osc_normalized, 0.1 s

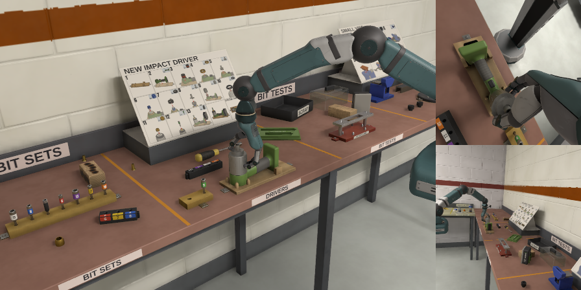R 635 290 114, 59 10 -80, -79 -13 -60, 61, tips 15 9 125, 22 84 126, 4 85 125. Base. Camera -165 1241 690, 63 -67 -40, -74 -67 -4

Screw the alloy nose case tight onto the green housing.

[0.001, 0.006, -0.001, -0.001, 0.002, -0.269, 0.07, 0.000, 0.000, 0.000, 0.000, 0.000, 0.000, 0.000, 0.000, 0.000, 0.000, 0.000, 0.000]
